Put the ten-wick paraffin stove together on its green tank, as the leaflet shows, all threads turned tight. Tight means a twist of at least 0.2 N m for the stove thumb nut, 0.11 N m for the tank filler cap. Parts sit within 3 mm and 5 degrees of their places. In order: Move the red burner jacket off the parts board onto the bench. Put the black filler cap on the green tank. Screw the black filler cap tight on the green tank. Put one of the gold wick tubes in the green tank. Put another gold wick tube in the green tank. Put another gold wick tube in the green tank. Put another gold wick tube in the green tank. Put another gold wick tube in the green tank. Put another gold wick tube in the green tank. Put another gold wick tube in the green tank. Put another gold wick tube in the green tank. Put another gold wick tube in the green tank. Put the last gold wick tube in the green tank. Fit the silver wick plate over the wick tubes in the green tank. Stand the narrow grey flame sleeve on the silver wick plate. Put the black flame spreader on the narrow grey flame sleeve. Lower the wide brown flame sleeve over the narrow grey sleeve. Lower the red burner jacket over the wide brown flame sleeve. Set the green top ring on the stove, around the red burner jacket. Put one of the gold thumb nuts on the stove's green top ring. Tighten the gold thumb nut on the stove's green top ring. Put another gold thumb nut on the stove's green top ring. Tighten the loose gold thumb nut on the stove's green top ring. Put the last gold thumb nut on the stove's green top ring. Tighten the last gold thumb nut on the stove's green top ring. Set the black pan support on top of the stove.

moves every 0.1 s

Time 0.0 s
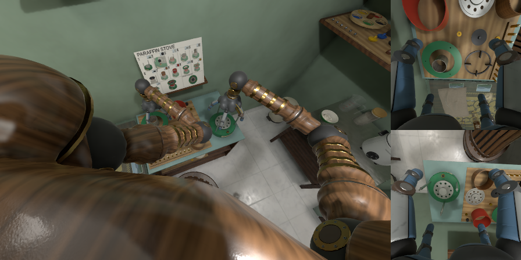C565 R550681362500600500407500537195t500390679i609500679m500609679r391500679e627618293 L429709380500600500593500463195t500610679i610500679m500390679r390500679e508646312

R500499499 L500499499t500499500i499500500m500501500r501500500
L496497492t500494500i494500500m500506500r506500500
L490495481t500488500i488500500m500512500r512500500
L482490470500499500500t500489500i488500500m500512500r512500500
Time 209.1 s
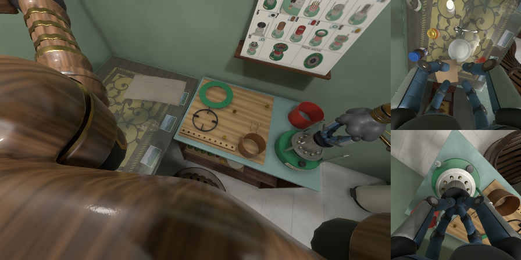C565 R654639304500600500412500547010t500485679i516500678m500515679r486500679e671571201 L327587293500600500576500565050t500535679i535500678m500465678r465500678e397542364

hold
R500499498
hold
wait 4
R499500500
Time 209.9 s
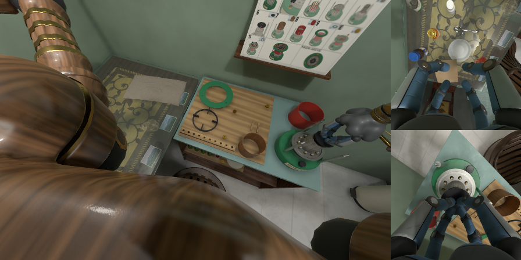C565 R654639304500600500412500547010t500485679i516500678m500515679r486500679e671571201 L327587293500600500576500565050t500535679i535500678m500465678r465500678e397542364

hold
hold
hold
R500504499501500499500
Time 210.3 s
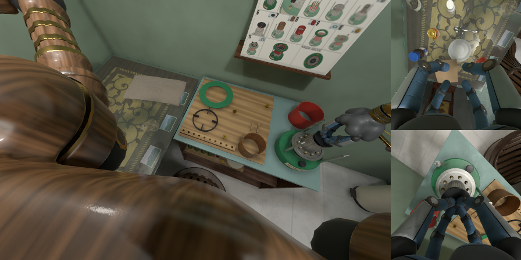C565 R654639305500600500412500547010t500485679i516500678m500515679r486500679e671571202 L327587293500600500576500565050t500535679i535500678m500465678r466500678e397542364

R500509500
R499510500
R500508499501500500500
R500504499
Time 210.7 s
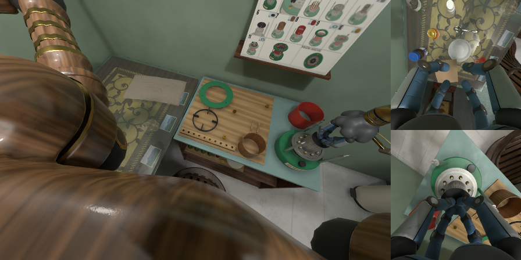C565 R654644305501600501412500547010t500485679i516500678m500515679r486500679e671574201 L327587293500600500576500565050t500535679i535500678m500465678r466500678e397542364

Ri492500496r509500495
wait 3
Rt500503498i496500498m500495498r504500498
Rt500501500i499500500m500499500r501500500
Rt500499500i501500500m500501500r499500500
Rt500498500i502500500m500502500r498500500
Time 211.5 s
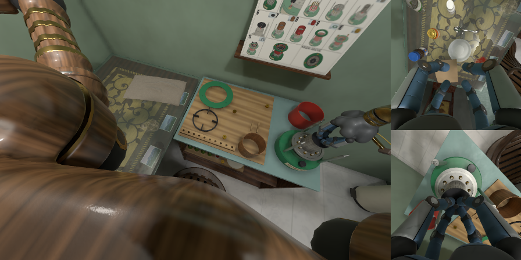C565 R654643305501600501412500547013t500484680i517500679m500516680r485500680e671574201 L327587293500600500576500565050t500535679i535500678m500465678r466500678e397542364

Rt500498499i502500499m500502499r498500499
Rt500497499i503500499m500503499r497500499
Rt500494500i507500500m500507500r492500500
Ri505500501r493500500
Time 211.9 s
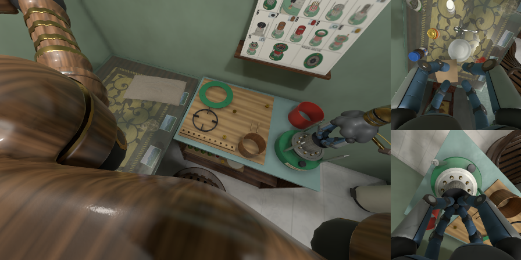C565 R654643305501600501412500547018t500481678i519500678m500518679r482500679e671574201 L327587293500600500576500565050t500535679i535500678m500465678r466500678e397542364

hold
hold
R500495499
R500487499
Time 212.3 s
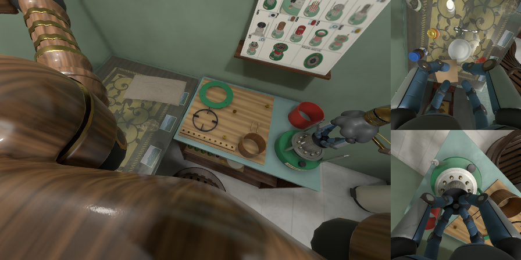C565 R654643305501600501412500547028t500476679i524500679m500524679r476500679e671574201 L327587293500600500576500565050t500535679i535500678m500465678r465500678e397542364

R500486499
R500492499
hold
hold
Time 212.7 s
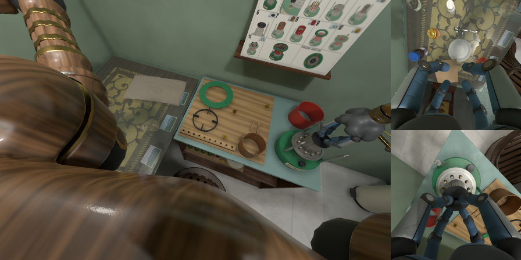C565 R654639305501600501412500547028t500476679i524500679m500524679r476500679e671572201 L327587293500600500576500565050t500535679i535500678m500465678r466500678e397542364

R489494498t500497500i502500500m500502499r498500500
R475488497t500492500i508500500m500508499r492500500e501492507
R462491493t500487500i513500500m500513500r487500500e501493507
R453499488t500484500i517500500m500517500r483500500e501501504
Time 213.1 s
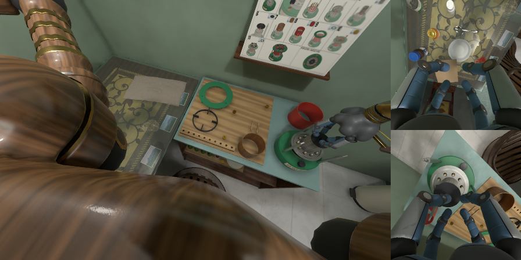C565 R644637304501600501412500547042t500469679i530500679m500530678r470500679e671571202 L327588293500600500576500565050t500535679i535500678m500465678r466500678e397542364

R450508485t500483500i519500500m500518500r482500500e500509506
R451515485t500483500i519500500m500519500r481500500e500512509
R453522489t500483500i519500500m500519500r481500500
R454526495t500482500i519500500m500519500r481500500
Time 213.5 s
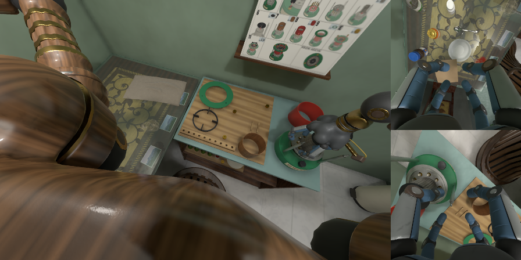C565 R623643298501600501412501547086t500447679i552500679m500552679r448500679e672575206 L327587293500600500576500565050t500535679i535500678m500465678r465500678e397542364

R455529501t500482500i518500500m500519500r482500500
R455531504t500483500i518500500m500519500r482500500
R456530508t500483500i518500500m500518500r482500500
R457528512t500487500i515500500m500514500r485500500
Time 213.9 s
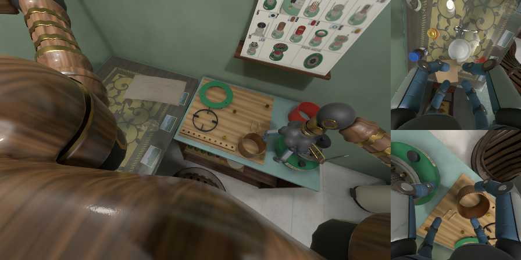C565 R603656301501600501412500547131t500424679i575500679m500575679r425500679e671587221 L327587293500600500576500565050t500535679i535500678m500465678r466500678e397542364

R458526517499499501500
R461524519
R471520516e489517538
R482516509
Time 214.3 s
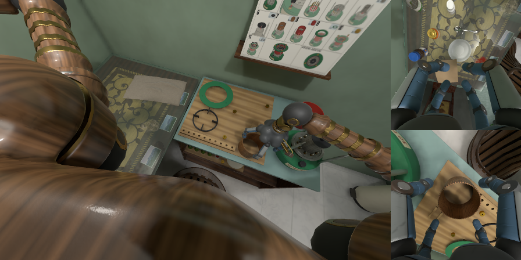C565 R587667308501600499411501546147t500417679i584500679m500583679r416500679e666597242 L327587292500600500576500565050t500535679i535500678m500465678r466500678e397542364

R492509503
hold
hold
hold
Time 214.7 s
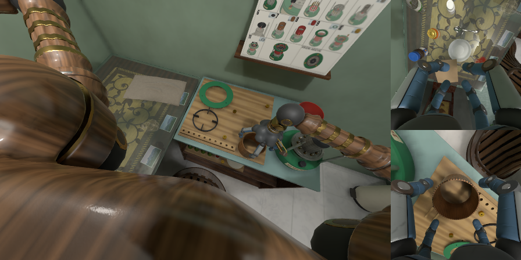C565 R585669309500600500411500546147t500417679i584500679m500583679r416500679e665599244 L327587292500600500576500565050t500535679i535500678m500465678r465500678e397542364

hold
R500505499500501500500
R500511499
R500513499
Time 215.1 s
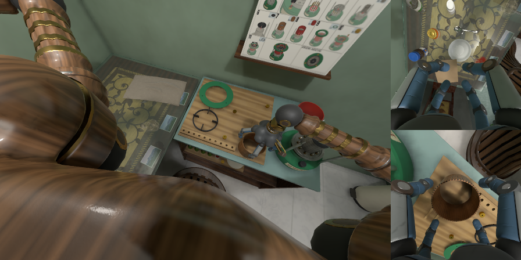C565 R584671309500600500412500547147t500417679i584500679m500583679r416500679e665600244 L327587292500600500576500565050t500535679i535500678m500465678r466500678e397542364

R500511498
R500506498
R501501499
hold
hold
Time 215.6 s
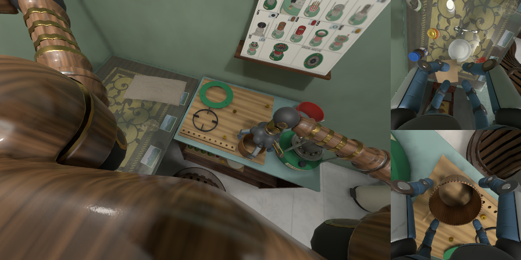C565 R584675309500600500412500547147t500417679i584500679m500583679r416500679e664601243 L327587292500600500576500565050t500535679i535500678m500465678r466500678e397542364

hold
hold
hold
R501500498
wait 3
Rt500507500i495500500m500495500r505500500
hold
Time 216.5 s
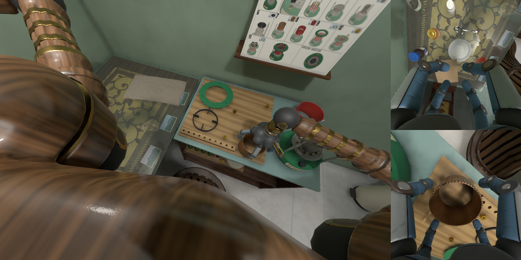C565 R585675309500600500412500547145t500418679i583500679m500582679r417500679e664601243 L327587292500600500576500565050t500535679i535500678m500465678r465500678e397542364

Rm500495500r505500500
Rt500501500i495500500m500495500r505500500
Ri495500500m500495500r505500500
Ri495500500m500495500r505500500
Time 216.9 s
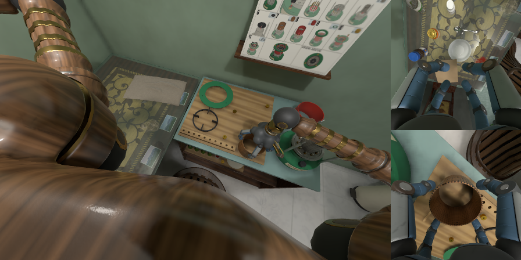C565 R585675309500600500412500547134t500423679i577500679m500577679r423500679e664601243 L327587292500600500576500565050t500535679i535500678m500465678r466500678e397542364

Rt500502500i495500500m500495500r505500500
Rt500503500i495500500m499500500r505500500
Rt500503500i500501500r500501500
Rt500504500r500501500
Rt500504500
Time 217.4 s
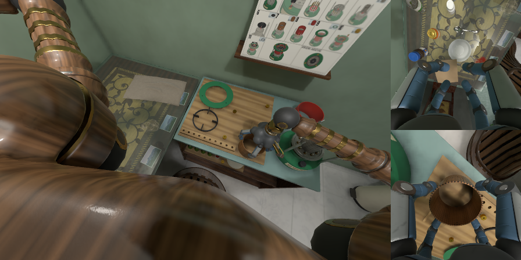C565 R585675309500600500412500547129t500426679i574500679m500575679r426500679e664601243 L327587292500600500576500565050t500535679i535500678m500465678r466500678e397542364

Rt500500499m500499500r501500500
Rt500504500i492499500m500491500r508499500
Rt500509499i484499499m500484499r516499499
Rt500513499i479500498m500479498r520500498
Rm500481498
R502492500
R505480500
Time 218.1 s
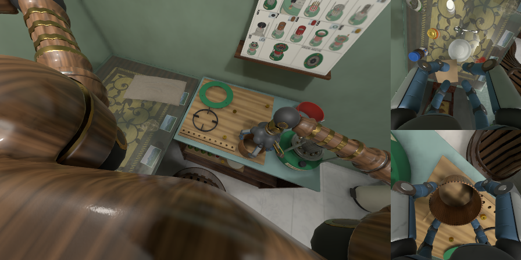C565 R585674309500600500412500547125t500428679i572500679m500573679r428500679e665601243 L327587292500600500576500565050t500535679i535500678m500465678r466500678e397542364

R510467501
R516458503500501500500
R521453505
R522451505500501500500e510469494
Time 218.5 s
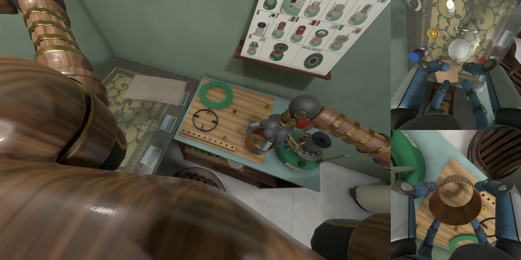C565 R590659311501600500412500548125t500428679i572500679m500573679r428500679e668591241 L327587292500600500576500565050t500535679i535500678m500465678r466500678e397542364

R522451505500501500500e510468493
R522451505500501500500e508469494
R522451505500501500500e506470495
R522451505500501500500e505470495
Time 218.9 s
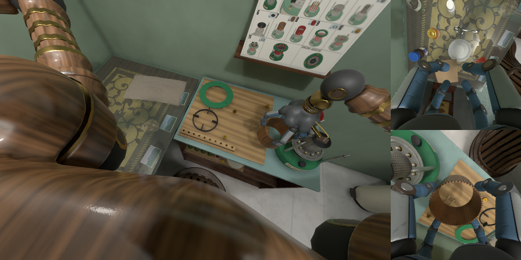C565 R601635313500600501413500549125t500428679i572500679m500573679r428500679e671577238 L327587292500600500576500565050t500535679i535500678m500465678r465500678e397542364

R526454504500501500500
R532458501
R539466497500501500500e504469475
R546478493e503464465
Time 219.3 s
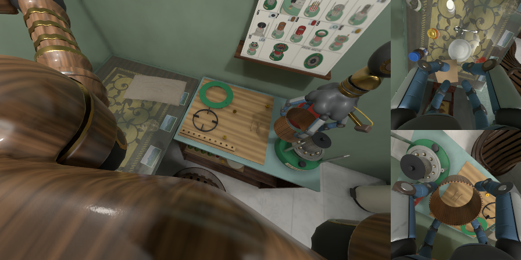C565 R614617314500600500414500550125t500428679i572500679m500573679r428500679e673565230 L327587292500600500576500565050t500535679i535500678m500465678r465500678e397541364

R551488490500501500500e501480463
R552496488e500499464
R552503486500501500500e499507467
R551506486500502499500e498506470
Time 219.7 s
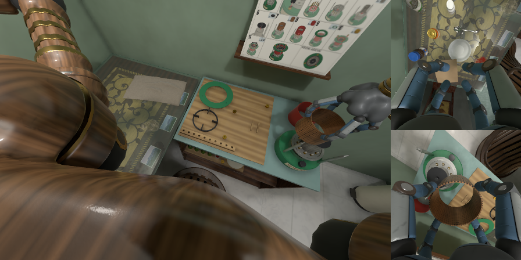C565 R636615310499600500414499551125t500428679i572500679m500573679r428500679e673562214 L327587293500600500576500565050t500535679i535500678m500465678r465500678e397542364

R547511487500502499500e497507475
R540518488
R528525491500501499500
R512530495
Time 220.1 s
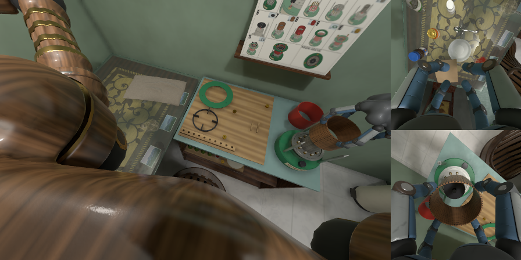C565 R654622305499600500415499553125t500428679i572500679m500573679r428500679e672567203 L327587293500600500576500565050t500535679i535500678m500465678r465500678e397542364

R502533498
R498534499e498518501
R498531499e498516501
R499526499e498514501
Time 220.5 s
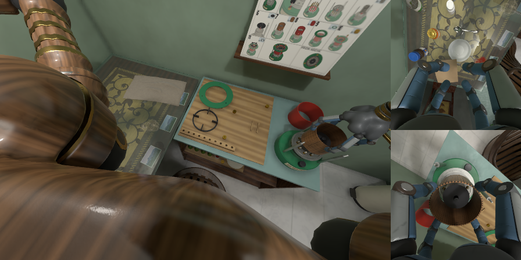C565 R654637305500600500415500553125t500428679i572500679m500573679r428500679e671575202 L327587293500600500576500565050t500535679i535500678m500465678r466500678e397542364

R499518499e499510500
R500508499e500503500
hold
hold
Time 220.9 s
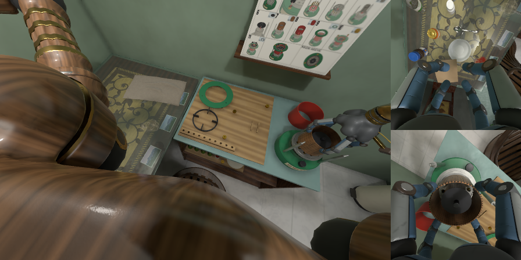C565 R654642305500600500415500553125t500428679i572500679m500573679r428500679e671577202 L327587293500600500576500565050t500535679i535500678m500465678r466500678e397542364

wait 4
R499499499
hold
Ri481499498r519502498
hold
hold
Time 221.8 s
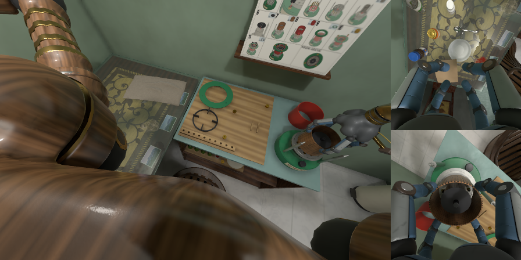C565 R654642305500600500415500553125t500428679i572500679m500573679r428500679e671577202 L327587293500600500576500565050t500535679i535500678m500465678r465500678e397542364

R500505498
R500512497
R500513498
R500511499
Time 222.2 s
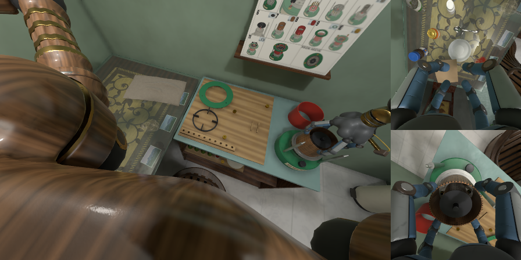C565 R654646305500600500415500553125t500428679i572499679m500573679r428500679e670580202 L327587293500600500576500565050t500535679i535500678m500465678r466500678e397542364

R500506499
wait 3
Ri481501498r519500498
hold
hold
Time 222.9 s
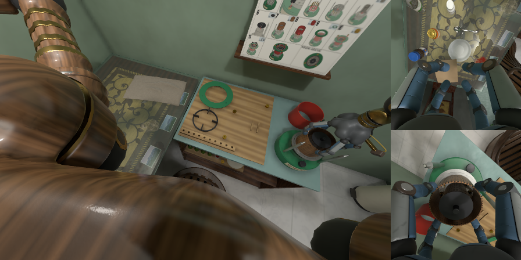C565 R654648305500600500415500553127t500427679i573500679m500573679r427500679e670581202 L327587293500600500576500565050t500535679i535500678m500465678r466500678e397542364

Rt500506499i490500499m500490499r510500499
Rt500499500i500499500m501500500r500501500
Ri501500500m500501500r499500500
Rt500499500i501500500m500501500r499500500
Rt500498500i502500500m500502500r498500500
Rt500497500i503500500m500503500r497500500
Rt500492500i508500500m500508500r492500500
Rt500487500i513500500m500513500r487500500
Rt500484500i516500500m500516500r484500500
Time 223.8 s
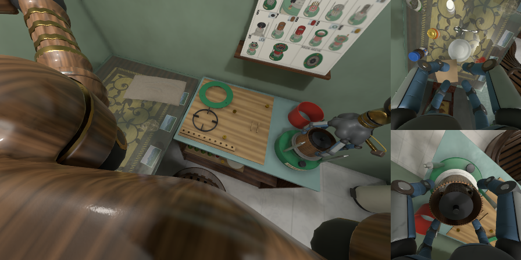C565 R654648305500600500415500553145t500418679i582500679m500582679r418500679e670581201 L327587293500600500576500565050t500535679i535500678m500465678r466500678e397542364

Rt500486500i514500500m500514500r486500500
hold
hold
hold
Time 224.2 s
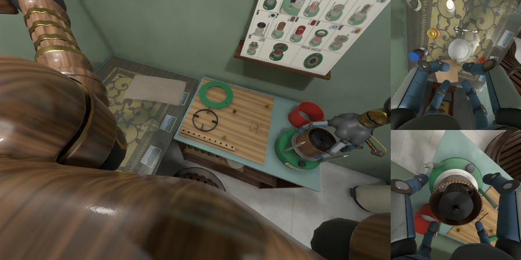C565 R654648305500600500415500553172t500404679i595500679m500596679r405500679e670581201 L327587293500600500576500565050t500535679i535500678m500465678r466500678e397542364

hold
hold
hold
R500493500
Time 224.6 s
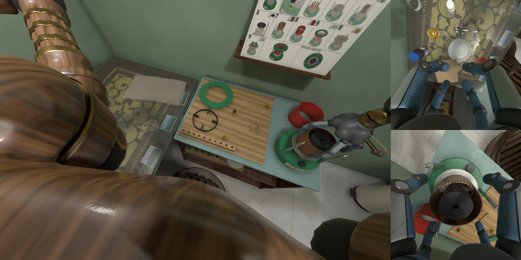C565 R654648305500600500415500553172t500404679i595500679m500596679r405500679e670581201 L327587293500600500576500565050t500535679i535500678m500465678r466500678e397542364

R502482501
R509475510
R519473523
R526479533e506484534
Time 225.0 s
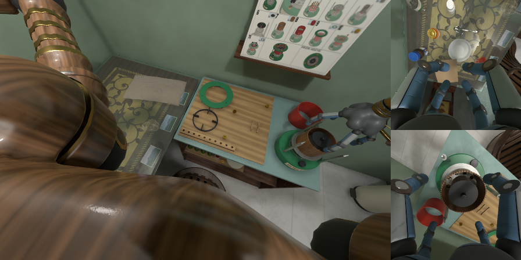C565 R660637312500600500415500553172t500404679i596500679m500596679r405500679e672576207 L327587293500600500576500565050t500535679i535500678m500465678r466500678e397542364

R529489538e505486538
R529496540e503493541
R529500540e501498542
R529504539e499500540
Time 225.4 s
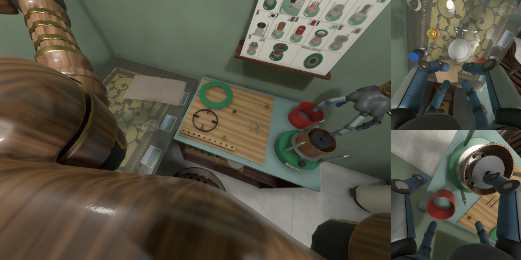C565 R673636329499600499415500553172t500404679i596500679m500596679r405500679e673572224 L327587292500600500576500565050t500535679i535500678m500465678r465500678e397542364

R530511538e497502539
R528519536e496505539
R523527534e494510537
R516533532501501498500e492515535
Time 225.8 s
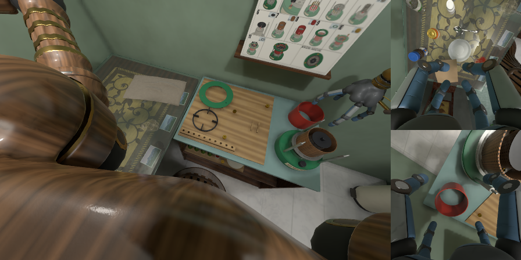C565 R684645345499600499415499553172t500404679i596500679m500596679r405500679e671574240 L327587292500600500576500565050t500535679i535500678m500465678r466500678e397542364

R507537531e490518534
R499541529e489520532
R496541528e487521532
R496536523e488518527
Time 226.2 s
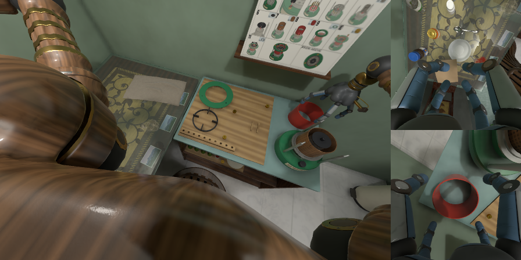C565 R684663359499600499416500554172t500404679i596500679m500596679r405500679e666582255 L327587292500600500576500565050t500535679i535500678m500465678r466500678e396542364

R497528515501501499500e490515518
R498519506e494510509
R499508501
hold
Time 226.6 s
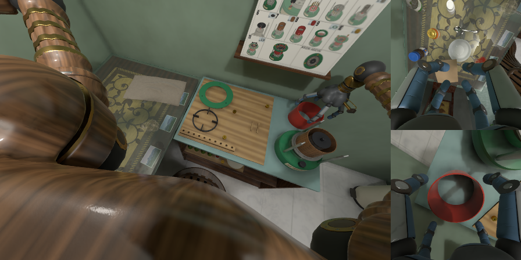C565 R684669362500600499416500554172t500404679i596500679m500596679r405500679e664586260 L327587292500600500576500565050t500535679i535500678m500465678r465500678e396542363

hold
hold
hold
R500506498
R499511498501500500500
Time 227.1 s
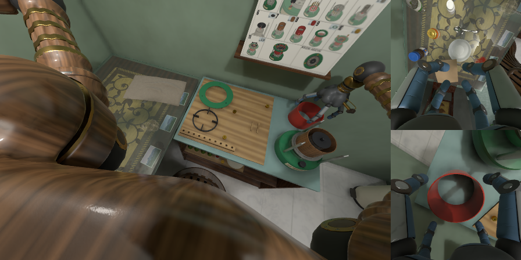C565 R684670362500600500416500554172t500404679i596500679m500596679r405500679e664587260 L327587292500600500576500565050t500535679i535500678m500465678r466500678e396542364

R499512498
R500510498
R500506499
hold
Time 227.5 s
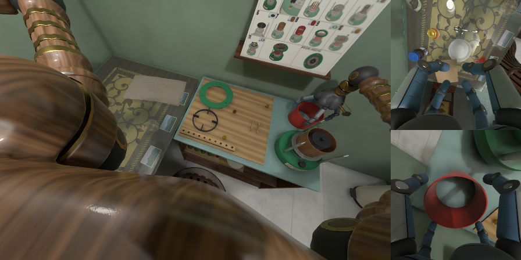C565 R683675361500600500416500554172t500404679i596500679m500596679r405500679e663590259 L327587292500600500576500565050t500535679i535500678m500465678r466500678e396542364

hold
hold
Rt500506500i497500500m500496500r504500500
hold
Ri497500500m500496500
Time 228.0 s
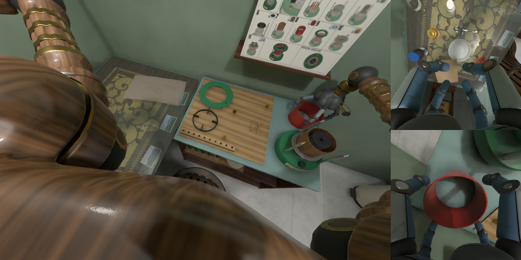C565 R683675362500600501416500554163t500410679i593500679m500592679r408500679e663590259 L327587292500600500576500565050t500535679i535500678m500465678r465500678e396542364

Rt500502500i496500500m500496500r504500500
Rm500496500r504500500
Rt500502500i496500500m500496500r504500500
Rt500502500i496500500m500496500r504500500
Rt500503500i496500500m500496500r504500500
Rt500503500i496500500m500496500r504500500
Rt500503500i496500500m500496500r504500500
Rt500498500i496500500m500495500r499500500
Rt500501500i498500500m500497500r503500500
Rt500507500i490500500m500490500r511500500
